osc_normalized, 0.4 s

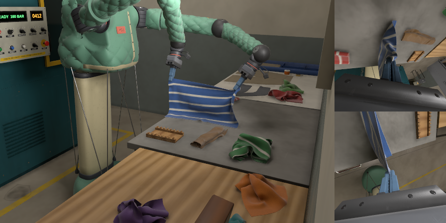R 494 -30 993, 2 -37 -93, 5 -93 37, 2. L 863 -8 992, -44 -31 -84, 6 -94 32, 2. Base. Camera 1350 -1550 1393, -47 82 -32, 86 51 2

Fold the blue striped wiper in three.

[-0.011, 0.219, -0.222, -0.162, -0.009, 0.000, 1.00, -0.013, 0.223, -0.221, -0.132, -0.017, -0.008, 1.00, 0.000, 0.000, 0.000]
